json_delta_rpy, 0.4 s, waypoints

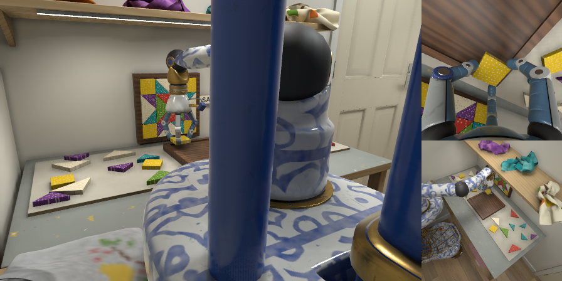R 638 -76 63, 0 -1 -100, -6 100 -1, 59, tips 0 -35 146, 34 19 147, -33 19 146. Base. Camera -238 275 339, 84 -45 -29, -47 -88 2

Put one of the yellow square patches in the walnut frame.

{"arm": {"position": {"x": 0.0, "y": 0.0, "z": -12.0}, "rotation": {"roll": 0.2, "pitch": -0.1, "yaw": 0.4}, "grip": 0.31, "thumb": {"thumb_x": 0.0, "thumb_y": 2.7, "thumb_z": -0.1}, "index": {"index_x": -7.0, "index_y": -2.0, "index_z": -2.0}, "middle": {"middle_x": 5.8, "middle_y": -2.5, "middle_z": -1.4}}, "base": {"forward": -0.1, "left": -0.1, "turn_left": 0.0}}
